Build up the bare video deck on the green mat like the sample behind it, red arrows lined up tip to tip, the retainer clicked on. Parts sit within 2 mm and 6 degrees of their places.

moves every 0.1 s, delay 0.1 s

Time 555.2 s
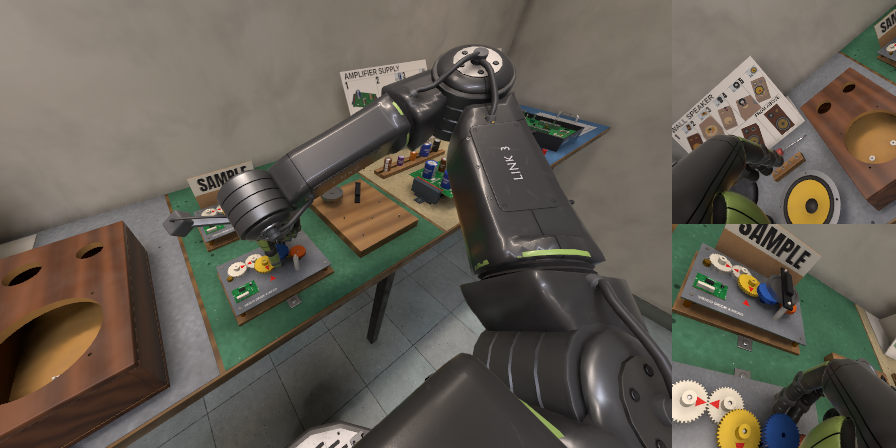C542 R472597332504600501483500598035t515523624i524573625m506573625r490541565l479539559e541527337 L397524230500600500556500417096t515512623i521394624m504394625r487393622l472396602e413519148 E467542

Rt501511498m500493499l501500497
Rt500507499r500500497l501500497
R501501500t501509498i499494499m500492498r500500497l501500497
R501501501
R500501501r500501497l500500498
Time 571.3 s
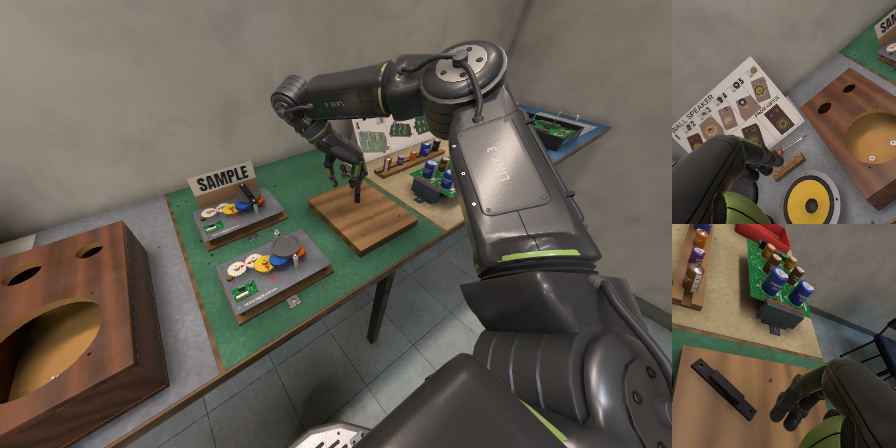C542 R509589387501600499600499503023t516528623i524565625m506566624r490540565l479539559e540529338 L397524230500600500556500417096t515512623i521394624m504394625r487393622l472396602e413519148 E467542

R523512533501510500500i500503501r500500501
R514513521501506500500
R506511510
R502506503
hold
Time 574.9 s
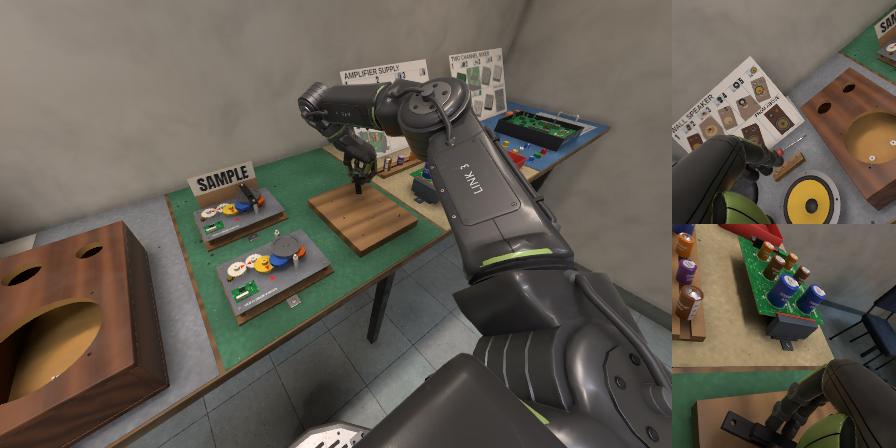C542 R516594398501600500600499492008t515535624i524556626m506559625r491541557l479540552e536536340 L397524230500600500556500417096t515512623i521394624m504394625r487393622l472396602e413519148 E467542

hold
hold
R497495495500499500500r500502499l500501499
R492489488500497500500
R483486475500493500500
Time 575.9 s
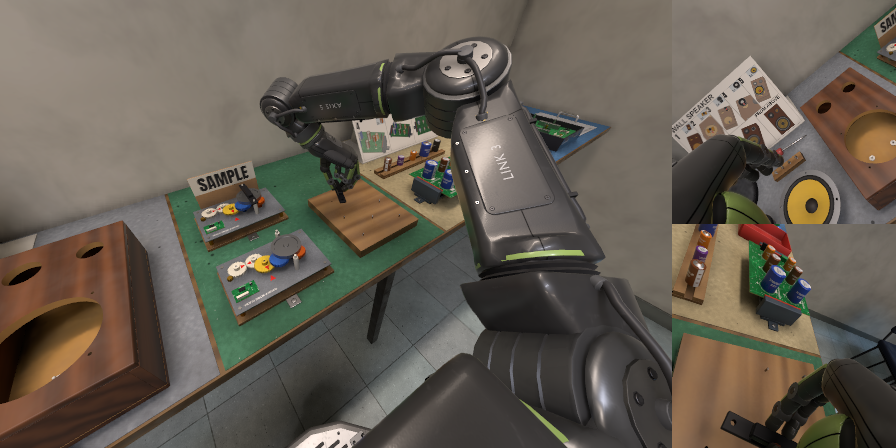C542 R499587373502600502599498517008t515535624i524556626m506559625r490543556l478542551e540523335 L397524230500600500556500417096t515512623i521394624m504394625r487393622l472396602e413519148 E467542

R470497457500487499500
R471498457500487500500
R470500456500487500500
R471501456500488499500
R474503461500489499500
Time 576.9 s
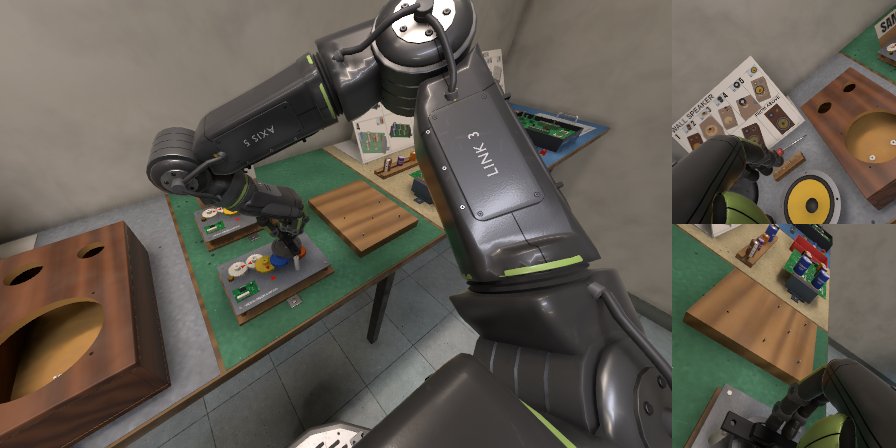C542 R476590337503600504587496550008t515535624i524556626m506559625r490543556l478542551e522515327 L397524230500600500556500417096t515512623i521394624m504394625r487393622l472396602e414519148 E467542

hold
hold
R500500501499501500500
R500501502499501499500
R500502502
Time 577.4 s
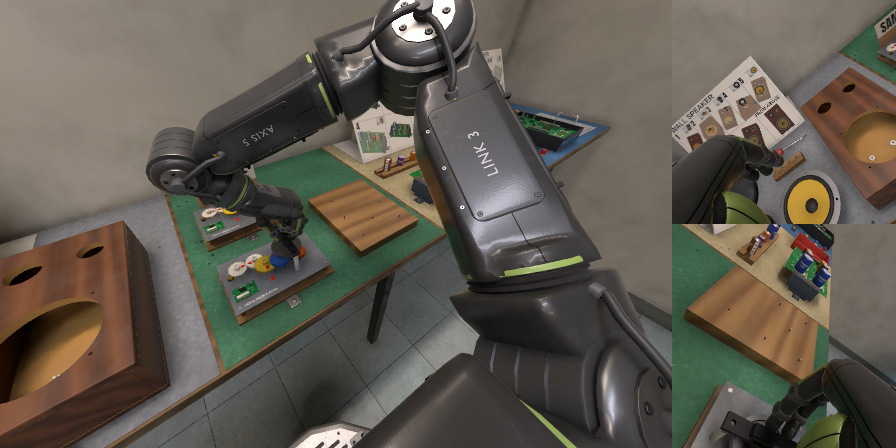C542 R475590338503600503587496549008t515535624i524556626m506559625r490543556l478542551e521515327 L397524230500600500556500417096t515512623i521394624m504394625r487393622l472396602e414519148 E467542

R501502501
R501502500
R501502500
R501503500
hold
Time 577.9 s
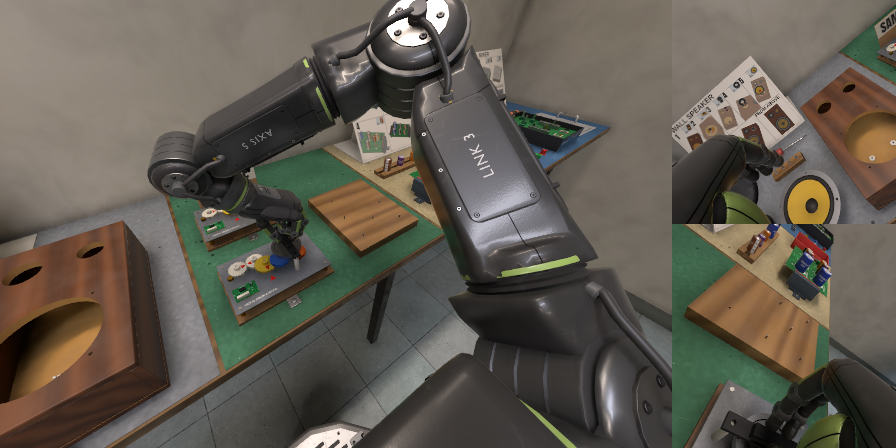C542 R475591338503600503587496549008t515535624i524556626m506559625r490543556l478542551e521516327 L397524230500600500556500417096t515512623i521394624m504394625r487393622l472396602e414519148 E467542

R501502501
R500502501
hold
hold
hold
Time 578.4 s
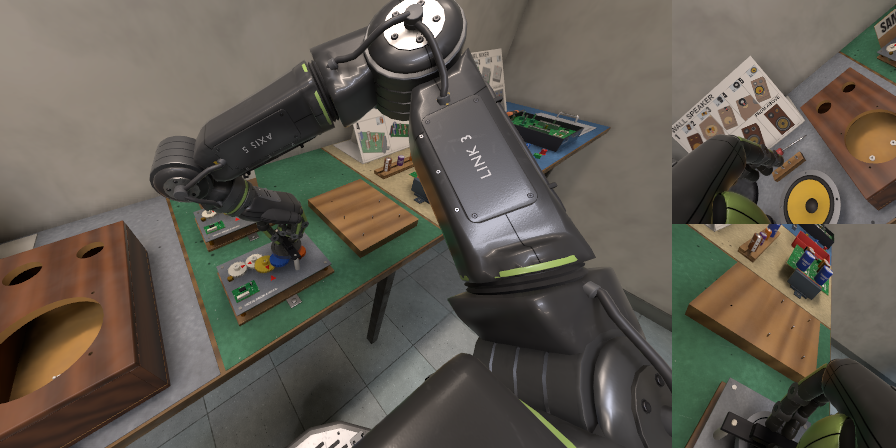C542 R475592338503600503587496549008t515535624i524556626m506559625r490543556l478542551e521516327 L397524230500600500556500417096t515512623i521394624m504394625r487393622l472396602e414519148 E467542

R501502501i498493497m500496499
R500504501
R500505501
R500507501
R500509501
R500510501
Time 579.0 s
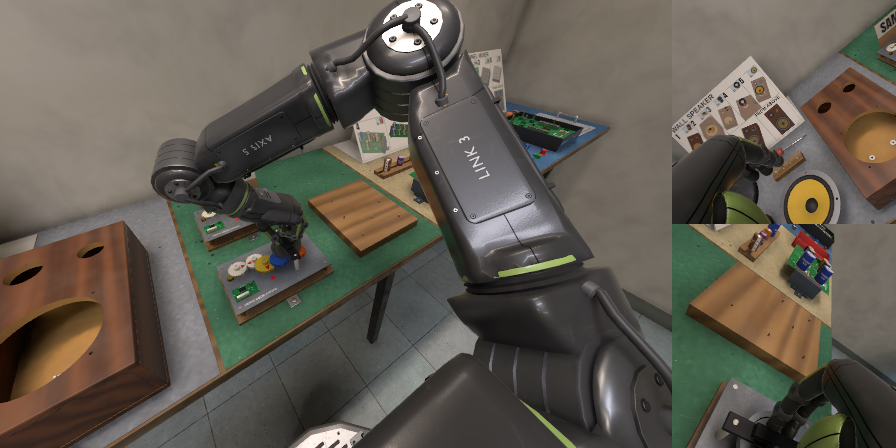C542 R475593338503600504587495549007t514535624i523556625m506558625r490543556l478542551e520517328 L397524230500600500556500417096t515512623i521394624m504394625r487393622l472396602e413519149 E467542

R500510501
R500509501i499494498
R500505501
R500501501
R500499501
R500497501
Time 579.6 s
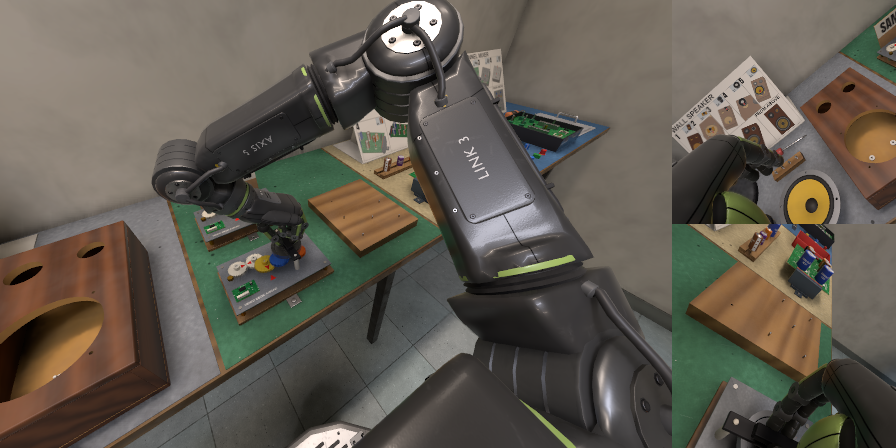C542 R475593338503600503587496549008t514535624i523556625m506559625r490543556l478542551e520517328 L397524230500600500556500417096t515512623i521394624m504394625r487393622l472396602e414519148 E467542

hold
Rm500495497
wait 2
R500499500
R500500501t502508498i500495499m500496499
R500500501t500503499i500498499m500499499
Rt500499500i500501500m500501500
Rt500497500i500503500m500503500
Rt500495500i500504500m500504500
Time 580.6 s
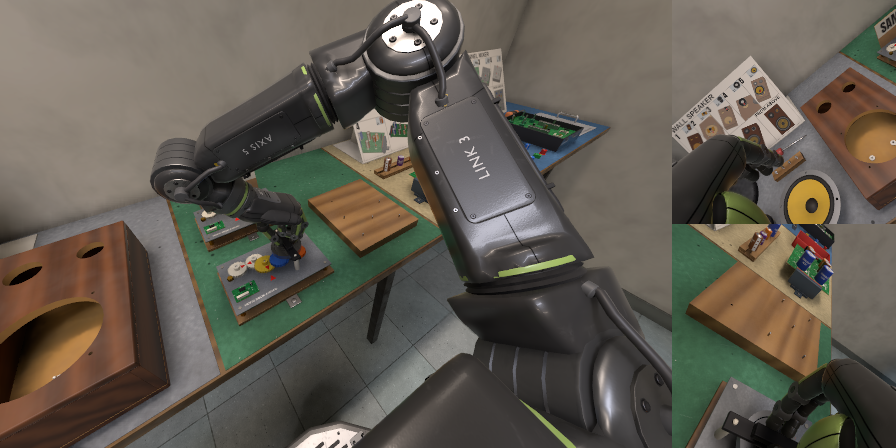C542 R475593338503600503587496549010t514534624i524558626m506560625r490543556l478542551e520517328 L397524230500600500556500417096t515512623i521394624m504394625r487393622l472396602e413519148 E467542

hold
Rt500498500i500504500r500498502l500499502
Rt501499500i500503500r500499504l500499503
R501498500t501495500i500507500m500505500r500497504l501497504
R502491500t501484500i500517500m500516500r500499506l501499505
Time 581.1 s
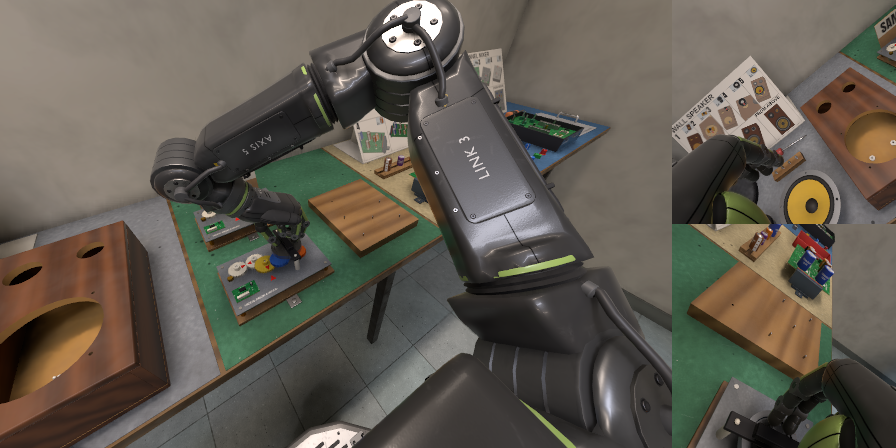C542 R475593338503600503587496549019t514529624i524564626m506564625r490542559l478541553e520517327 L397524230500600500556500417096t515512623i521394624m504394625r487393622l472396602e414519148 E467542

R504481501r500500504
R515468503m500510500r500500504l500500503
R530458504499500501500t500496500
R543461506r500500502l500500502e549477492
R551470507499500501500e552476486
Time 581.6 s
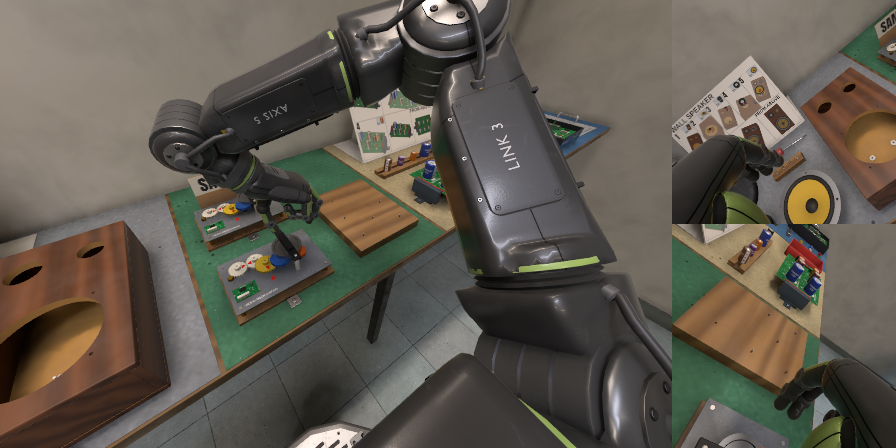C542 R484578339502600502587497549051t515514624i524580626m506580625r490540565l478539558e536508325 L397524230500600500556500417096t515512623i521394624m504394625r487393622l472396602e414519148 E467542

R550480507r500500501e551487490
R543489506499500500500e545499496
R530498505498500500500e531503499
R517504504
R507504502
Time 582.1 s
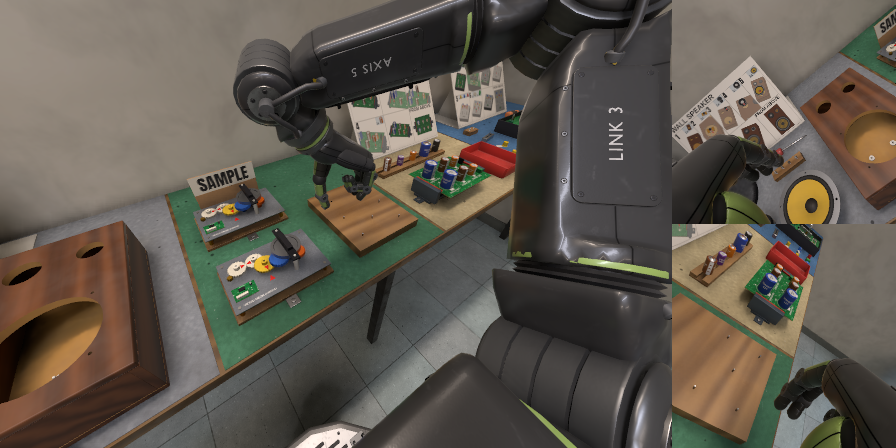C542 R505571342500600500587500549051t515513624i524580626m506580625r490540566l478539560e556506323 L397524230500600500556500417096t515512623i521394624m504394625r487393622l472396602e413519148 E467542

hold
hold
hold
hold
hold
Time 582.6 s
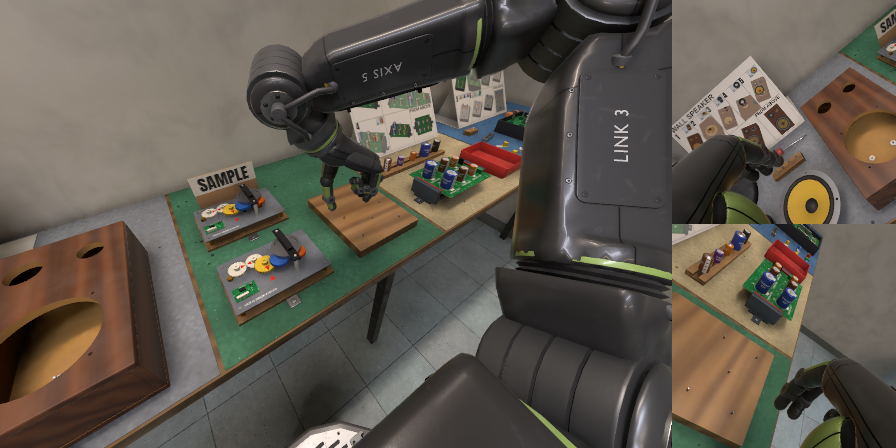C542 R507571342501600500587499549051t515513624i524580626m506580625r490540566l478539560e557506323 L397524230500600500556500417096t515512623i521394624m504394625r487393622l472396602e413519148 E467542

hold
hold
hold
hold
hold
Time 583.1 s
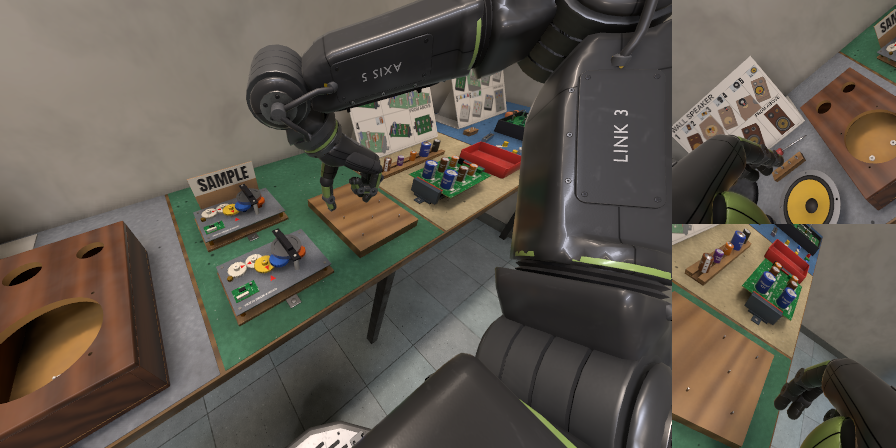C542 R507571342501600500587499549051t515513624i524580626m506580625r490540566l478539560e557506323 L397524230500600500556500417096t515512623i521394624m504394625r487393622l472396602e413519148 E467542

hold
hold
hold
hold
hold
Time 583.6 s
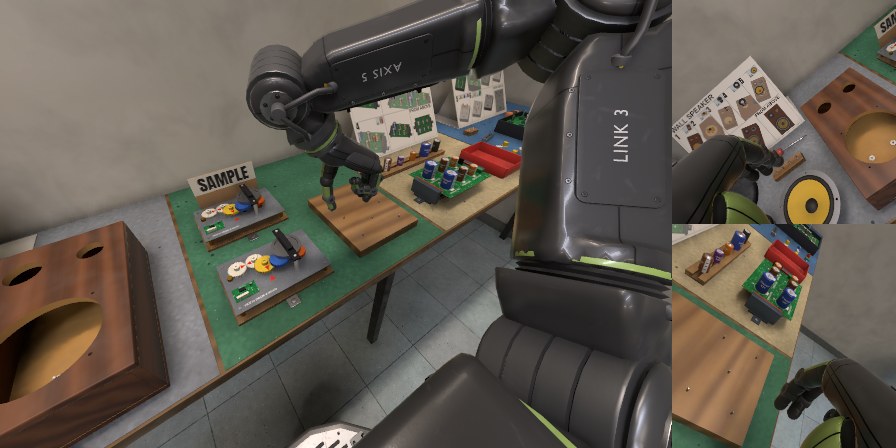C542 R507571342501600500587499549051t515513624i524580626m506580625r490540566l478539560e557506323 L397524230500600500556500417096t515512623i521394624m504394625r487393622l472396602e413519148 E467542

done
